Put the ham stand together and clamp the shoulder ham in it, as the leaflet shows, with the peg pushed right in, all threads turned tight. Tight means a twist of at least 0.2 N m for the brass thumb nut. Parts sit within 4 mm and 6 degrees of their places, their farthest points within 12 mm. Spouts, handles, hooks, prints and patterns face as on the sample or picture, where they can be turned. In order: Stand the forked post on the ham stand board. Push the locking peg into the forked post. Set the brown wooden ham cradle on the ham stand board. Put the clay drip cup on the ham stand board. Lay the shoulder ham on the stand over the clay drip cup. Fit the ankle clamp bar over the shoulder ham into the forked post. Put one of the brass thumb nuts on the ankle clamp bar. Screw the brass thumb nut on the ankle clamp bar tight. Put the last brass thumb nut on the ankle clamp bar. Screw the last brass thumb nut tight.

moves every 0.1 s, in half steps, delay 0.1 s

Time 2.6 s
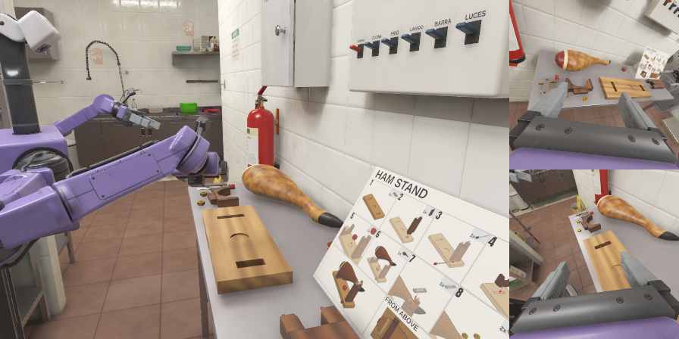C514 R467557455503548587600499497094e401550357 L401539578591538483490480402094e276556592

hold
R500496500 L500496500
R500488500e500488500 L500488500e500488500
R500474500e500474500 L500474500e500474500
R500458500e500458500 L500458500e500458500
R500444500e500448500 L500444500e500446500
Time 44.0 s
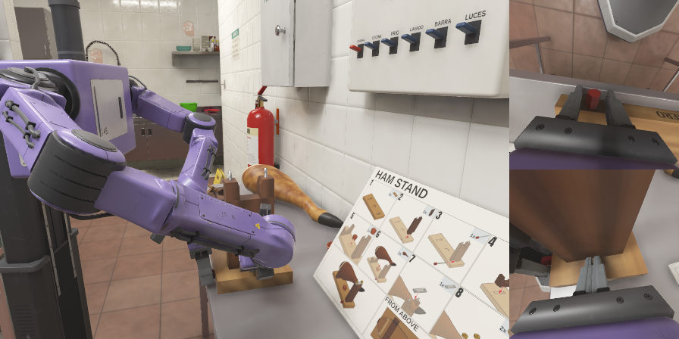C514 R497605428483566573597500523003e444526353 L469613430514599503478500598043e456535508

L492486495
hold
L497494498
hold
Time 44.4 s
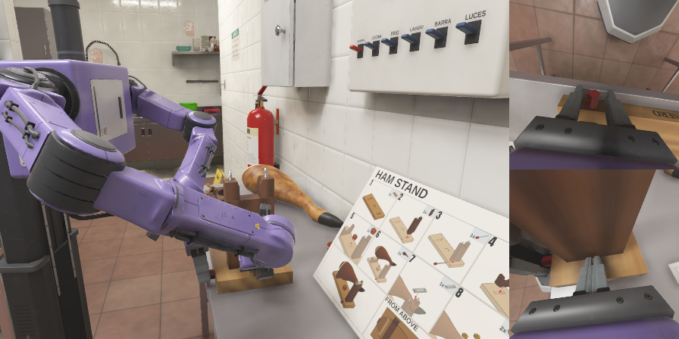C514 R497605428483566573597500523003e444526352 L467611429514599503479500598043e457534508

hold
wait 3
L506504499
L508504498
hold
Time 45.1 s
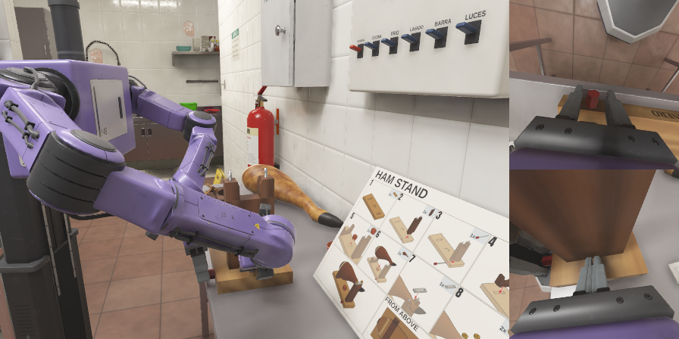C514 R497605428483566573597500523003e444526352 L467611429514599503479500598043e457533508

hold
hold
R498520496 L500494496
R499512494 L497484498502496501500e501498503
R501498491 L490470501503490499500
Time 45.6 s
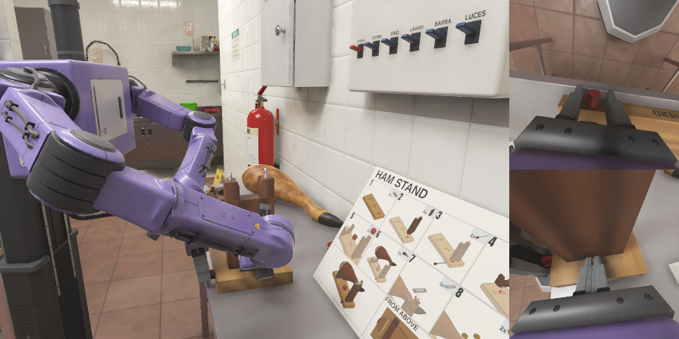C514 R497605428483566573597500523003e444526352 L467611429514599503479500598043e457533508

R503478488 L486460510504484498500
R506452480 L481456526508476495500
R510426473 L478454543510466492484
R509420468 L474458560514460490500
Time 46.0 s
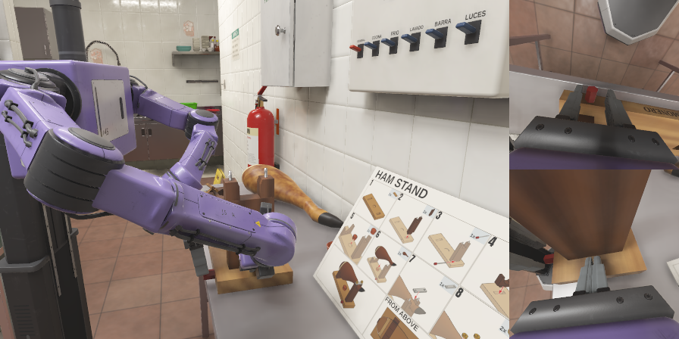C514 R497602426482567572597500523003e443524351 L466606430514599506472498596043e458531509

R509426468 L476462572515456488500
R507444474 L480468582516456486500
R507462481 L483472588516454486500
R504478490 L483474595517454485500
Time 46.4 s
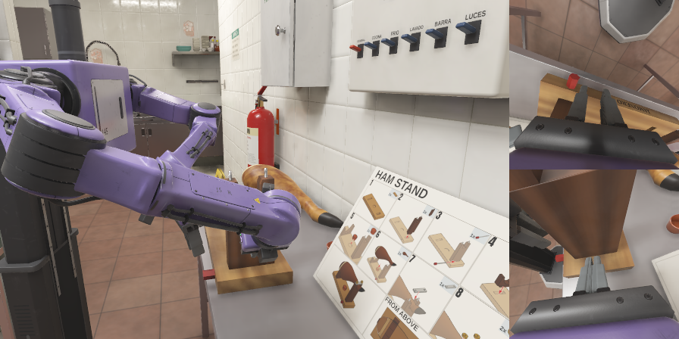C514 R499591421483567572597500523003e440519347 L462599440518597516451494587027e460526513

L481476602518454483500e512476545
L480478608516456482500e510478549
L480480615516456482500e508480555
R500500500 L483482621515456479500e507478561
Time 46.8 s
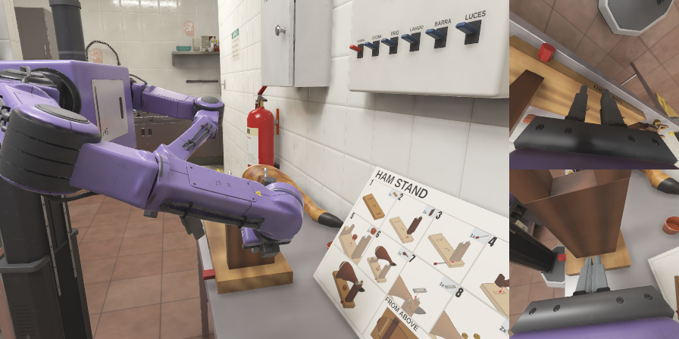C514 R499588420483567572597500523003e439517346 L459595456521593529431493572027e463522519

L484486627515456479500
L484488634517456477500
L484490639514456478500
L484490643513458475500
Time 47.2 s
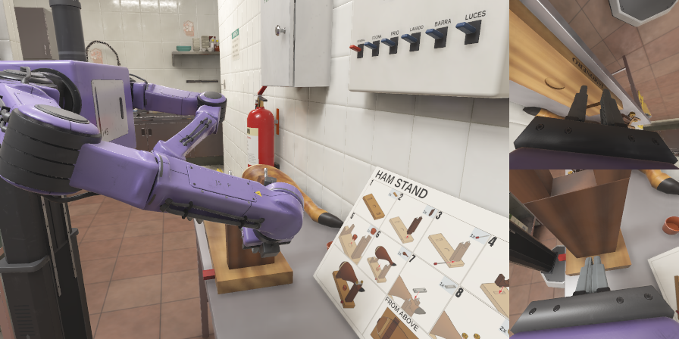C514 R499588420482567572597500523003e439517346 L457593475523588541415497553027e464519530

L483494648513458475500
L485496649513460475500e480480596
L486498647510460476500e471484602
L486500647509462475500e464482603
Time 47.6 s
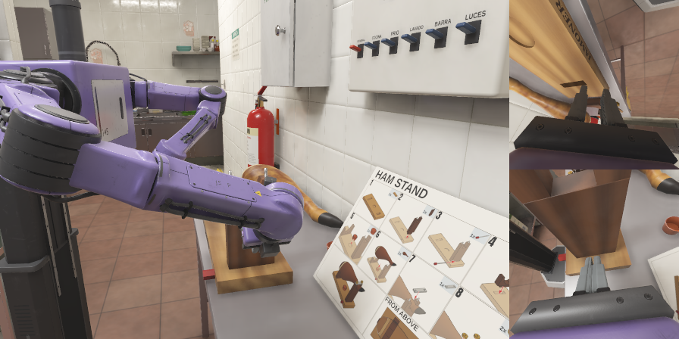C514 R499588420482567572597500523003e439517346 L454591497524582552406507533027e462515544

L487502645507464474500e456478607
L488504648507464474500e445482607
L488506648506466475500
L488508648504466474500
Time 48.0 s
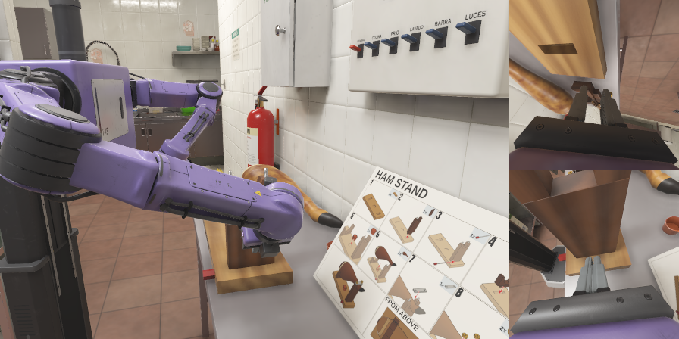C514 R499588420482567572597500523003e439517346 L453591520524577559403520514027e456512561

L488510648503466473500
L487510645501466472500
L490512645499466471500e371490608
L489514642496466469500e349494606
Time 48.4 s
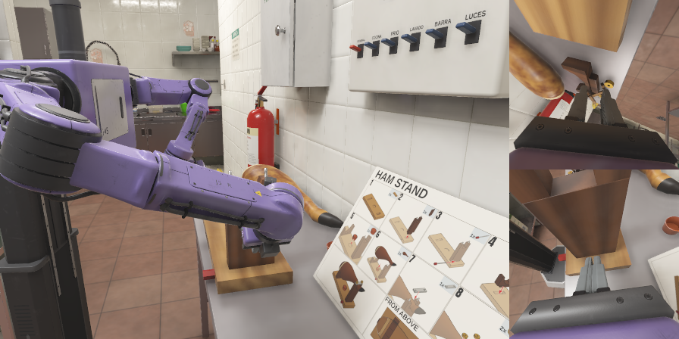C514 R499588420482567572597500523003e439517346 L451593543523573565406533496027e442508579

L489516642493466470500e321504598
L487516638491466469500
L487516631489468469500
L488516617489470469500
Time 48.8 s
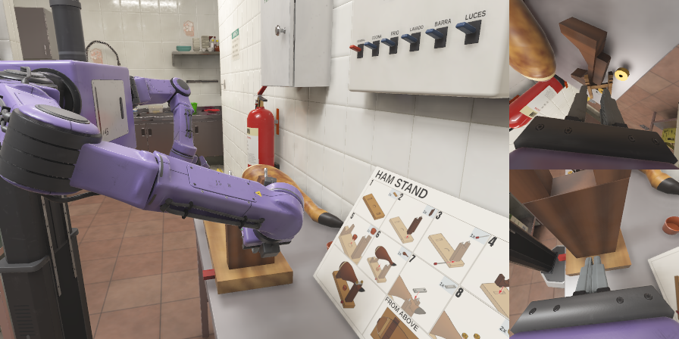C514 R499588420482567572597500523003e439517346 L450595565522572566415547477027e417508595

L490514600486474473500
L491512575489480479500
L493508552492486486500
L496504528496492491500
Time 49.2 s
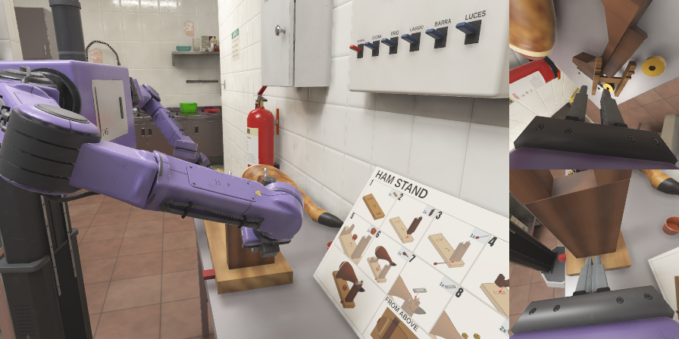C514 R499588420482567572597500523003e439517346 L449597582523573564427557461027e386514598

L500502514
hold
hold
L499500502
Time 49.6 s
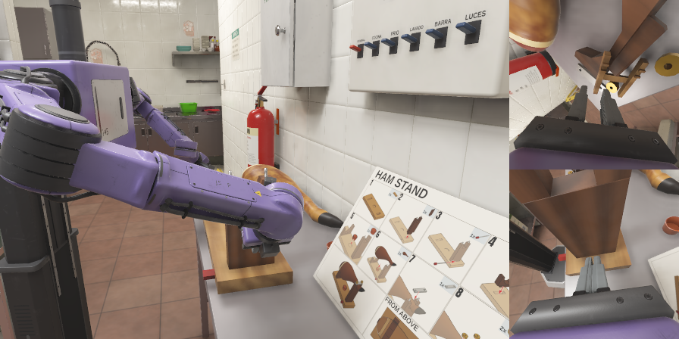C514 R499588420482567572597500523003e439517346 L448598585523573564431559458027e379516597

hold
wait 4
L498500499
L496498500
hold
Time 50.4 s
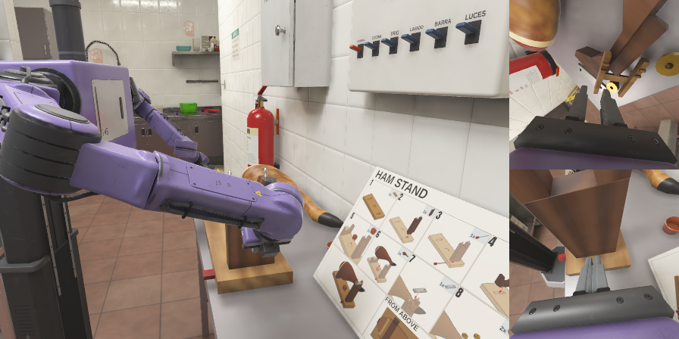C514 R499588420482567572597500523003e439517346 L448598586524573564431559458027e379516597

hold
hold
L499500502
hold
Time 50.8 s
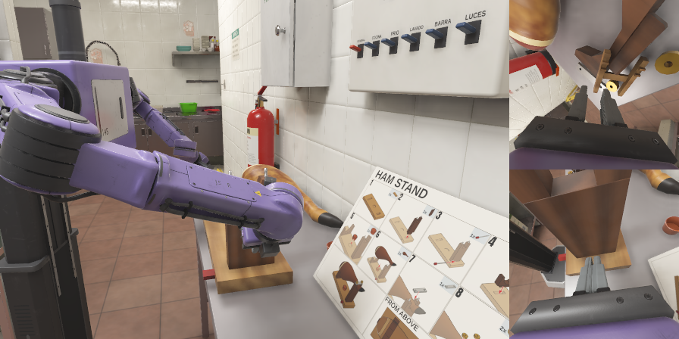C514 R499588420482567572597500523003e439517346 L448597586524573564431559458027e378516597

hold
L501502503
L501506503
L503514507501500498500
L505522510
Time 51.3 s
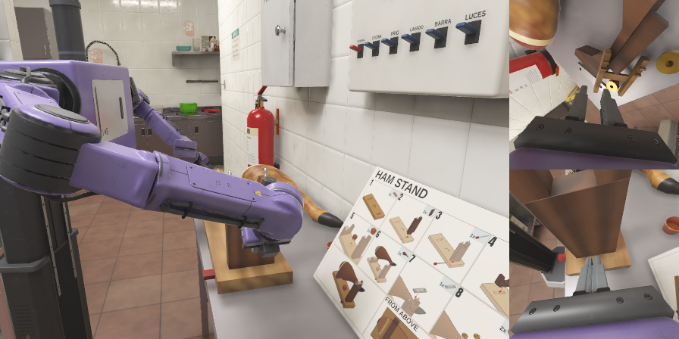C514 R499588420482567572597500523003e439517346 L448598586523573564431559458027e378516597

L507528516502500497500
L507530516
L506526513502502497500
L505520510
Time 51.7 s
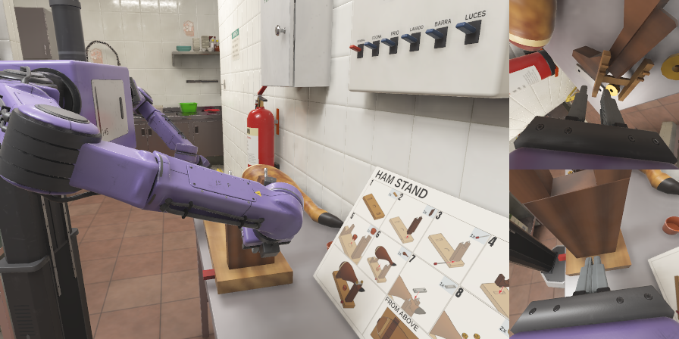C514 R499588420482567572597500523003e439517346 L449602588524572565432560458027e381516598

L503512507
hold
hold
L500502500
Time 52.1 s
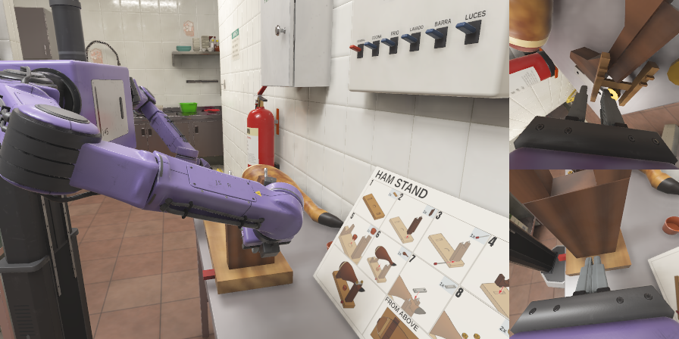C514 R499588420482567572597500523003e439517346 L449604589526572565432561459027e384515598

hold
hold
hold
L500500500500500500481
hold
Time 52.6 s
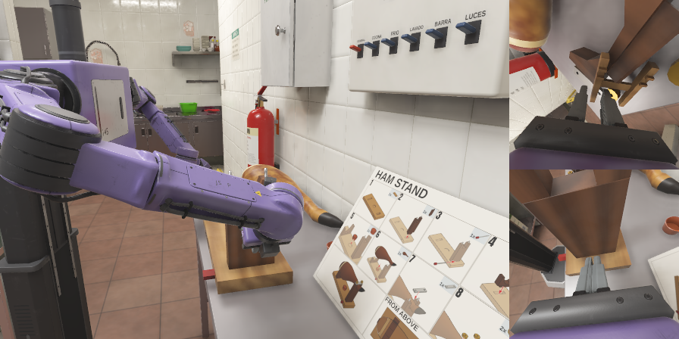C514 R499588420482567572597500523003e439517346 L449604589526572565432561459027e384515598

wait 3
L500500500500500500497
hold
hold
L500492500
L499486502
L500474504501500503500
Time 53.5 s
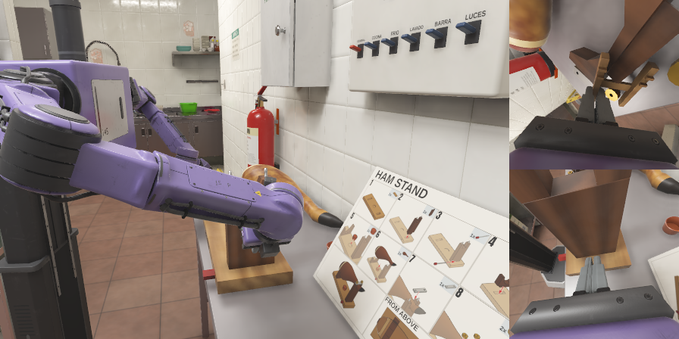C514 R499588420482567572597500523003e439517346 L449604589526572565432561459009e384515598

L500466512499500506500
L502464527494500513500
L502466546490502520500
L501476569483502527500
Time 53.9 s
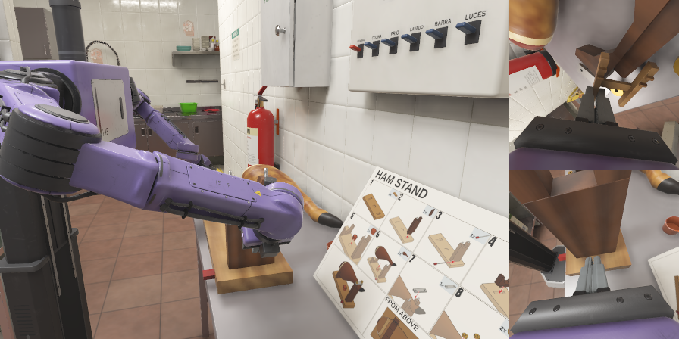C514 R499588420482567572597500523003e439517346 L449600591524573564430559459009e377517597

L502488586482504533500
L504500599478504538500
L503510604476506542500
L505520605475506541500
